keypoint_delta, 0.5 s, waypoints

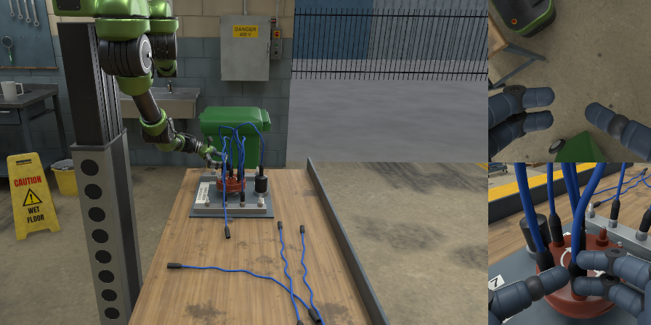R -84 617 1545, 73 34 -59, -63 0 -77, 4, tips 0 -9 127, 12 14 131, -12 10 127. L -504 291 2149, -8 95 -30, -79 12 60, 26, tips 0 22 130, 12 -21 131, -12 -21 130. Base. Camera 750, 0 36 93, 100 -1 0

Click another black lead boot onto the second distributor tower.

R501502500516502519485501481t500488503i500508500m500514505 L501500500t500500500i500500500m500500500 B500500500
